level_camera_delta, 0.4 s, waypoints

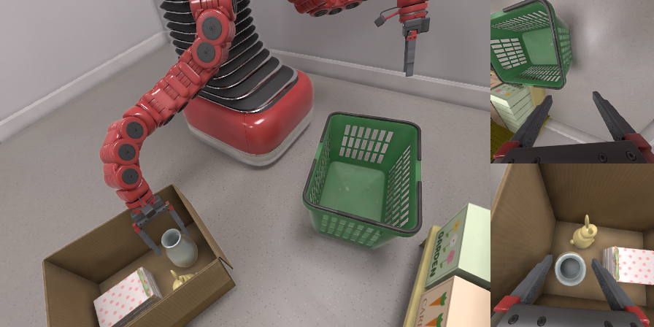R -300 639 280, 27 89 -35, -79 0 -61, 78. L 448 445 704, 7 90 -42, 40 36 84, 80. Camera 795, -10 75 65, 99 14 0

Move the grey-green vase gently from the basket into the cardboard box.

R484401508500500500500 L500500500
